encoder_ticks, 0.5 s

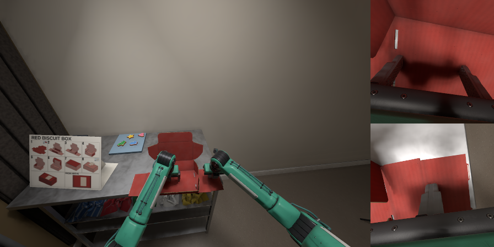R joints 31 32 -40 101 37 -89 42, 602 -211 877, 28 7 -96, -3 -100 -8, 0. L joints 27 -5 -27 88 5 -107 27, 598 35 876, 14 0 -99, -4 -100 0, 100. Torso joints 730. Base. Camera 140 -11 1545, 85 -9 -52, -11 -99 0
2398,2411,1597,3199,2465,1032,2531,0,2360,1993,1739,3054,2104,826,2351,100,730,0,0,2048

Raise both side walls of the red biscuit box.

2406,2408,1590,3180,2468,1047,2501,0,2343,1991,1737,3062,2087,822,2379,100,729,0,0,2048
